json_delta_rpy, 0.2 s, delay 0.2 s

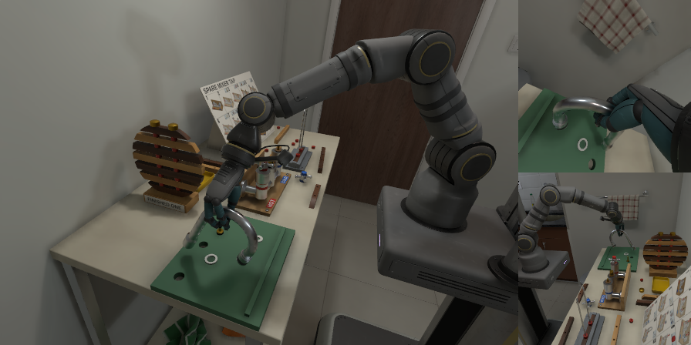R 486 318 147, -4 1 -100, 33 94 0, 0, tips 12 35 104, 19 39 104, 5 42 104. Base. Camera 303 693 493, 27 -83 -49, -94 -34 6

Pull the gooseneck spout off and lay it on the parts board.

{"arm": {"position": {"x": -8.7, "y": 2.2, "z": -13.9}, "rotation": {"roll": -0.4, "pitch": 0.3, "yaw": -0.7}, "thumb": {"thumb_x": -0.6, "thumb_y": -2.0, "thumb_z": 1.0}, "middle": {"middle_x": 0.1, "middle_y": 2.8, "middle_z": 0.7}}}
